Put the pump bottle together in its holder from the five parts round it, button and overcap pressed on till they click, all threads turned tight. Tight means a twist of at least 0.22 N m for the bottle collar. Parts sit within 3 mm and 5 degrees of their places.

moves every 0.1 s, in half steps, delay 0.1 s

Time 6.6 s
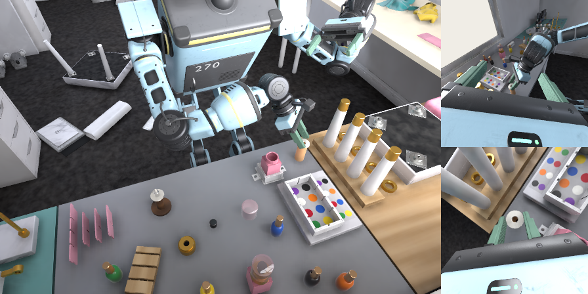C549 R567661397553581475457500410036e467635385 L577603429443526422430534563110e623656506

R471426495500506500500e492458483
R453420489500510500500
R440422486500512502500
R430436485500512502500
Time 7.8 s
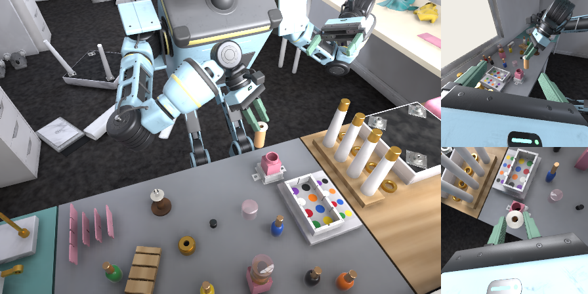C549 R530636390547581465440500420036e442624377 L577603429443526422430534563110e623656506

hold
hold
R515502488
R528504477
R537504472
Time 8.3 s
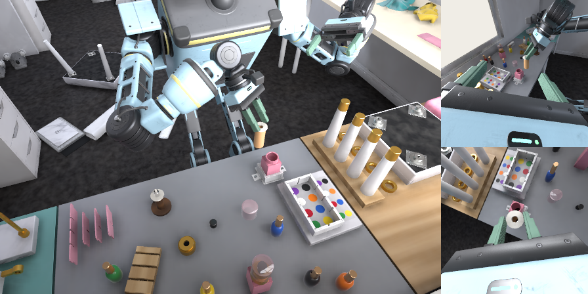C549 R531636388547581465440500420036e443625377 L577603429443526422430534563110e623656506

R537506472
R532508475
R522510482
R515510488
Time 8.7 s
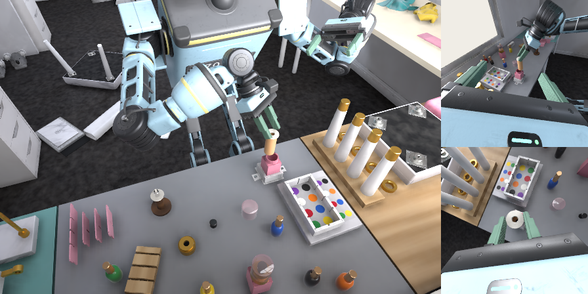C549 R538638383547581465440500420036e446625377 L577603429443526422430534563110e623656506

R509510493
R504508498
R500510500
R500514500
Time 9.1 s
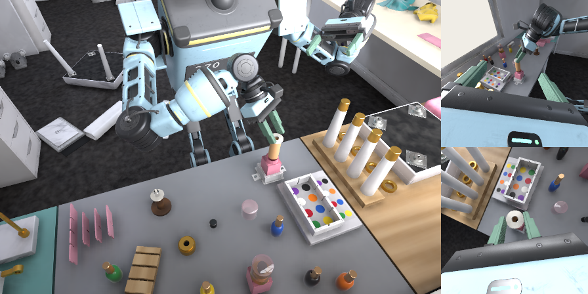C549 R540640382547581465440500420036e447626377 L577603429443526422430534563110e623656506

R500518500
R500512500
hold
hold
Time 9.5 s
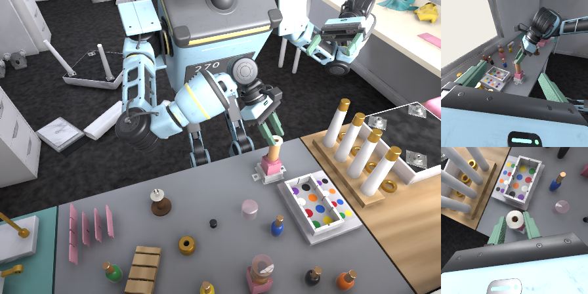C549 R540642382547581464440500420036e446627378 L577603429443526422430534563110e623656506

R500520500
R500534500
R500546498
R500552498
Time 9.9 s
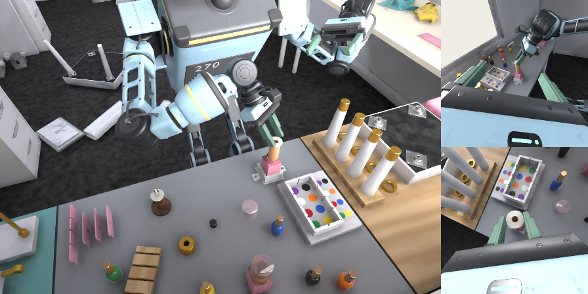C549 R540644382548580464440500420036e446628378 L577603429443526422430534563110e623656506

R500558498
R500558500
R500554500
R500546498e494514505
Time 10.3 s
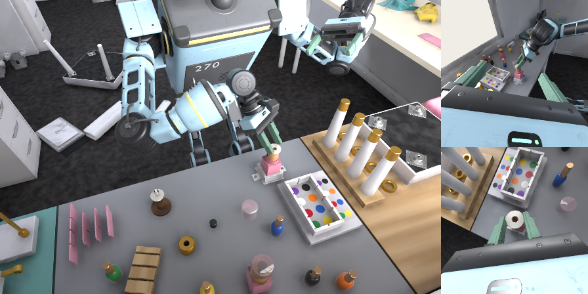C549 R540652382548580464440500420036e444633379 L577603429443526422430534563110e623656506

R500536498
R500528498
hold
hold
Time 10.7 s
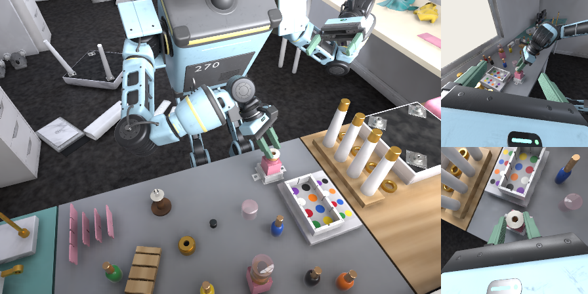C549 R540656382548580464440500420036e443635380 L577603429443526422430534563110e623656506

hold
R500508498
R500502498502500504510
hold
R500500498
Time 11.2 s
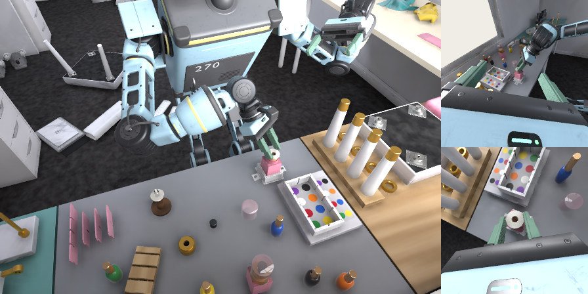C549 R540657382547581465440500420040e443635380 L577603429443526422430534563110e623656506

hold
R500496500
R500488500
R500480500
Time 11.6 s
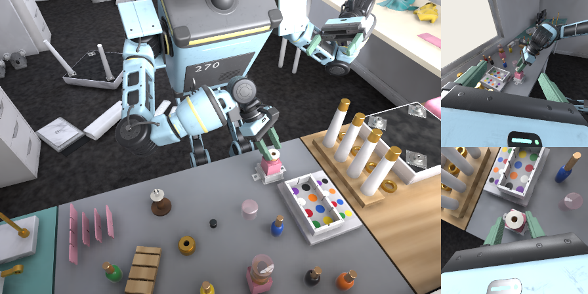C549 R540657381547581465440500420046e443635380 L577603429443526422430534563110e623656506

R500486502
hold
R500500500
R500500500500500500473
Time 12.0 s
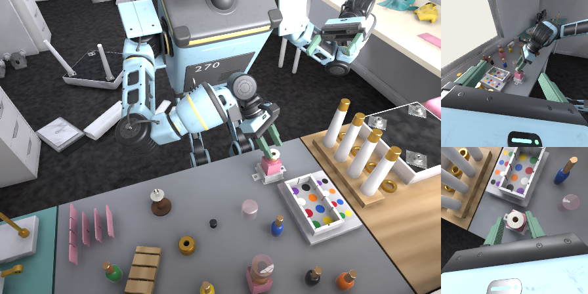C549 R540654382547581465440500420046e444633379 L577603429443526422430534563110e623656506

hold
hold
hold
R500502500
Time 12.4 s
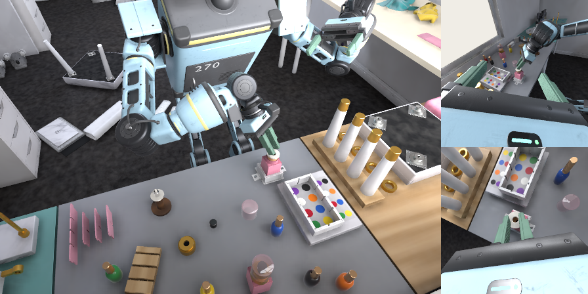C549 R540654382547581465440500420019e444633379 L577603429443526422430534563110e623656506

R500508500
R500516498
R500520498
R500520500
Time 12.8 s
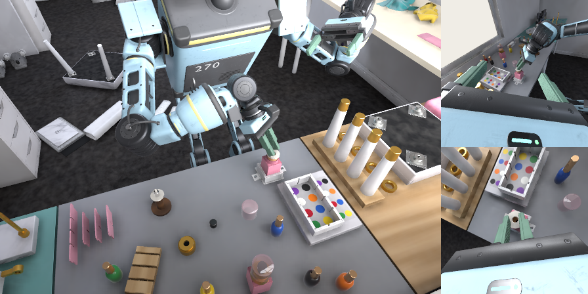C549 R540655381547581465440500420019e443634379 L577603429443526422430534563110e623656506

R500528500
R500534500
R502532498
R502530498
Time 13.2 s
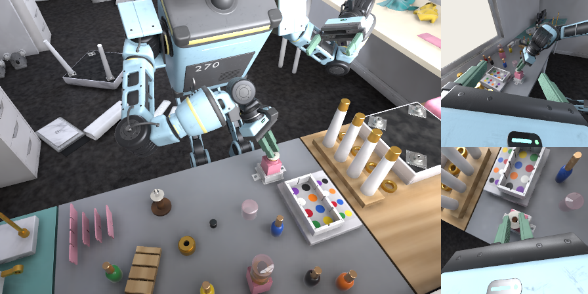C549 R540658382548580464440500420019e443636380 L577603429443526422430534563110e623656506

hold
hold
hold
R500498498
R493476495502502502500
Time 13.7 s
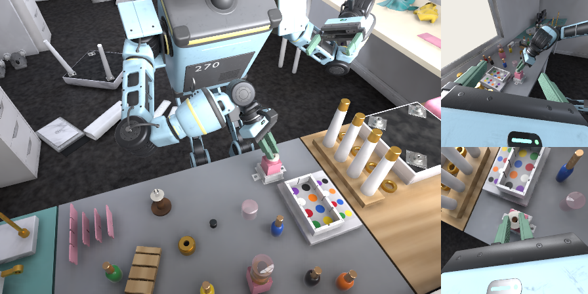C549 R540659381548580464440500420019e442636380 L577603429443526422430534563110e623656506

R460462482502510500500
R423466472500518500503
R402478464500524502500e421482496
R400486462502524502500
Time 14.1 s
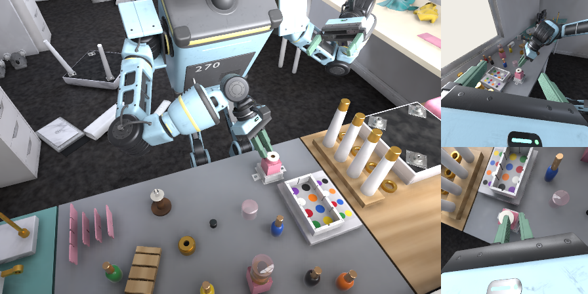C549 R532653378545581462435500424022e436634379 L577603429443526422430534563110e623656506

R400486462502524500500
R398490462500524500500
R398490462500524502500
R400490462502524502503
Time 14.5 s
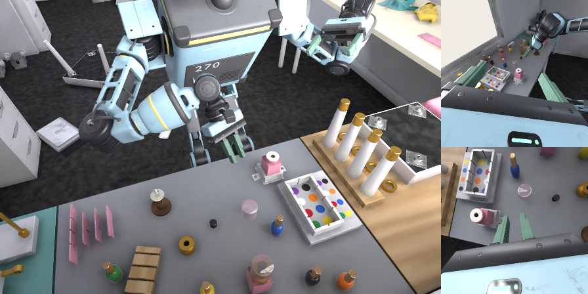C549 R507650369536581454421501439022e413631382 L577603429443526422430534563110e623656506

R400488462500524502500e414476527
R398488464500524502500e415472533
R398488464500526500500e418474539
R398490462502524500500
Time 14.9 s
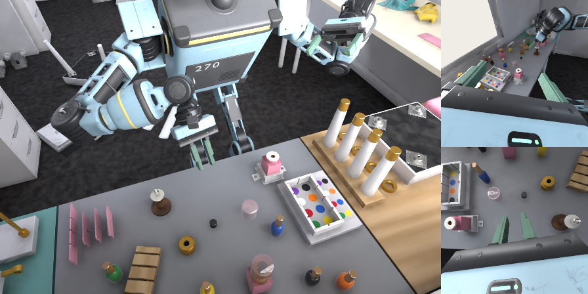C549 R488648361528582450412500452025e399627387 L577603429443526422430534563110e622656506

R400490462502524502500
R402490464500524502503
R408506467500526502500
R421522472500526502500
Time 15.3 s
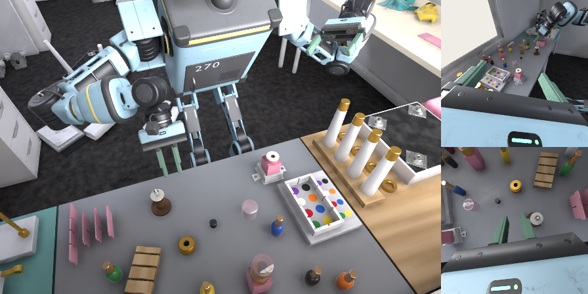C549 R466646353518582446405501469028e383621396 L577603429443526422430534563110e622656506

R454534483500520500500
R483538494500512500500
R498526500500506500500
hold
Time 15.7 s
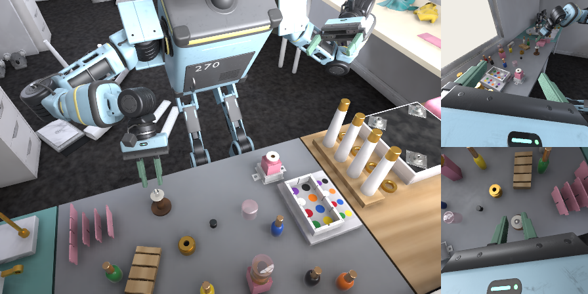C549 R455652349510583444402501483028e377621402 L577603429443526422430534563110e622656506

hold
hold
R502512500
R500526498502500500500
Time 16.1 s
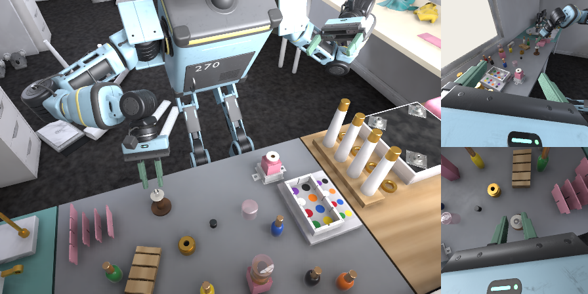C549 R455653349510582444401501484028e377621402 L577603429443526422430534563110e622656506

R500538498
R500540500
R500534502
R500524500
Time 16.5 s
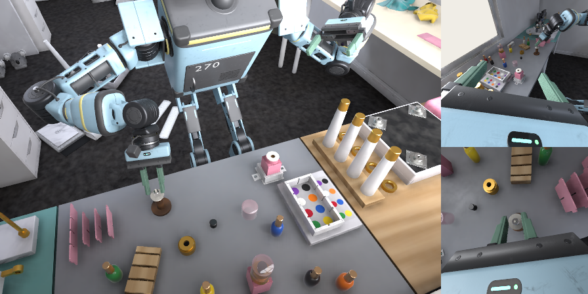C549 R455661349510583445401501484028e377623403 L577603429443526422430534563110e622656506

R500512500e500498500
Re500494498
R500500500
hold
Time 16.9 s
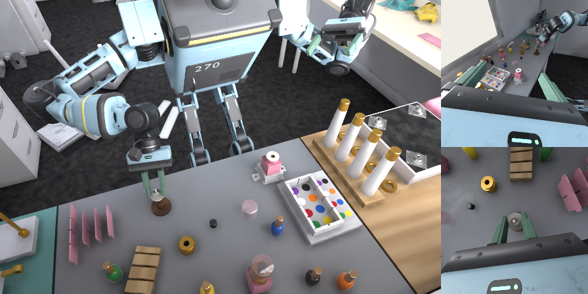C549 R455663349510583445401501484028e376624403 L577603429443526422430534563110e623656506

R500500500500500500472
hold
hold
hold
